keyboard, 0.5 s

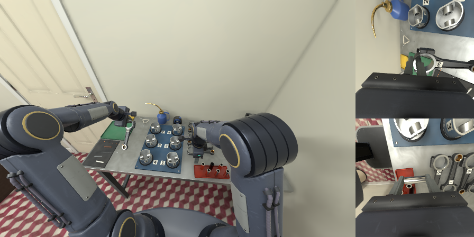R 103 610 356, 0 100 1, 6 -1 100, 58. L -302 514 549, 6 83 55, -9 56 -83, 9. Camera 700, 0 67 74, 100 0 0

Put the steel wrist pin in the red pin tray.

R> d9 f3 s38 q1 x10 L> x8
